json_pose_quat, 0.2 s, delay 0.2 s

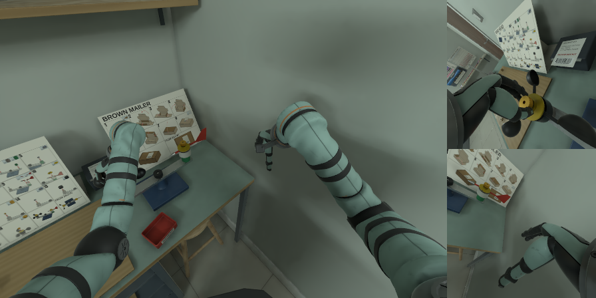R 453 -216 302, -1 0 -100, 100 -2 -1, 81, tips 13 -10 103, 18 89 104, 3 90 105. L 545 263 187, 0 0 -100, 15 -99 -1, 20, tips 12 -23 104, 20 -56 105, 5 -56 106. Base. Camera 101 -18 685, 71 -15 -68, -20 -98 1
{"right": {"position": [0.453, -0.216, 0.302], "rotation": [0.004, -0.716, -0.699, 0.000], "gripper": 0.081, "thumb": [0.013, -0.010, 0.103], "index": [0.018, 0.089, 0.104], "middle": [0.003, 0.090, 0.105]}, "left": {"position": [0.545, 0.263, 0.187], "rotation": [0.003, -0.997, -0.076, 0.002], "gripper": 0.020, "thumb": [0.012, -0.023, 0.104], "index": [0.020, -0.056, 0.105], "middle": [0.005, -0.056, 0.106]}, "base": [0.000, 0.000, 0.000]}

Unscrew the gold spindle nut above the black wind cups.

{"left": {"position": [0.546, 0.263, 0.187], "rotation": [0.001, -0.975, 0.222, -0.001], "gripper": 0.027, "thumb": [0.013, -0.020, 0.104], "index": [0.021, -0.060, 0.105], "middle": [0.005, -0.060, 0.106]}}
